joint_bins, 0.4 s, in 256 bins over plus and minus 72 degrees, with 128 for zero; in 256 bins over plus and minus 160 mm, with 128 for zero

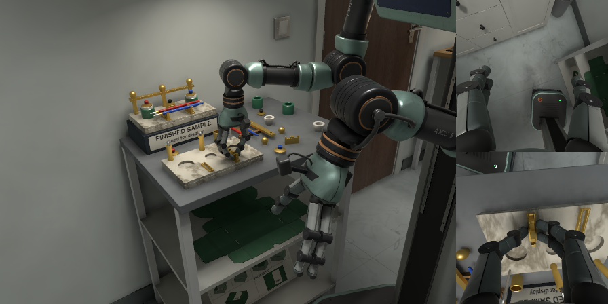R joints 2 3 96 3 -95 -21, 444 -249 46, 6 1 -100, 93 36 6, 13, tips 0 -15 145, 12 14 147, -12 15 146. L joints -13 1 125 1 -87 91, 431 241 142, 42 0 -91, 0 -100 0, 126, tips 0 75 145, 12 -74 147, -12 -74 147. Torso joints 882. Base. Camera 584 670 534, -12 -88 -46, -98 16 -6

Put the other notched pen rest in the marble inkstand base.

128 128 132 128 124 128 44 128 124 128 128 131 128 128 130 128 128 128 128 128 128 128 255 128 128 128 128 128 128 128 128 128 128 128 128 128
